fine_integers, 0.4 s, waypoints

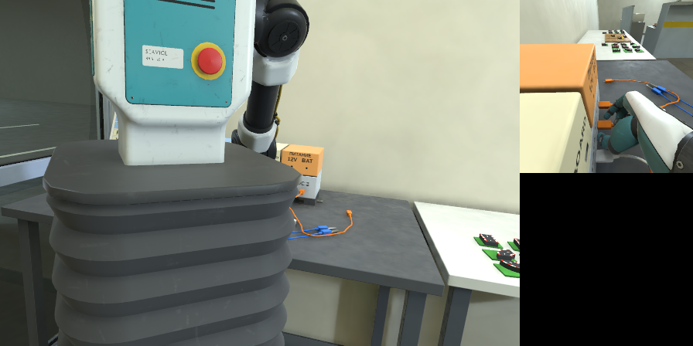R 484 -513 63, 30 -50 -81, -86 -52 0, 16, tips 13 26 124, 15 70 125, 7 44 70, -10 41 62, -21 39 57. Base. Camera -579 112 395, 88 -43 -23, -42 -90 6
48446,-51253,6315,23766,-13426,7741,1622,1304,2595,12382,1478,6988,12525,657,4446,7024,-979,4081,6229,-2137,3915,5673,0,0,0

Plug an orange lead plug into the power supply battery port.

47391,-50302,8170,24007,-13135,7781,1660,1570,2422,12457,1450,6905,12523,657,4346,7424,-977,4092,6527,-2137,3915,5873,-10,9,0
